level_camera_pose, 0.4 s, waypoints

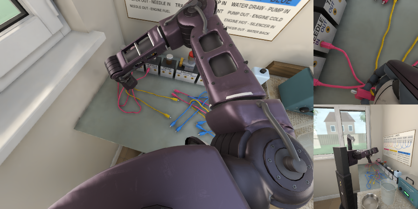R -147 447 385, -47 58 67, 60 76 -24, 2, tips 10 28 92, 16 48 93, 5 37 54, -9 36 48, -18 34 44. Base. Head -19 62. Camera 521, 0 88 47, 100 0 0
R463612346453558567560576476002t500500500i500500500m500500500r500500500l500500500 B500500500 E500500

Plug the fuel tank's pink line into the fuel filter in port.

R463611346453557567560577476000t503509496i501493497 B526534499 E501500
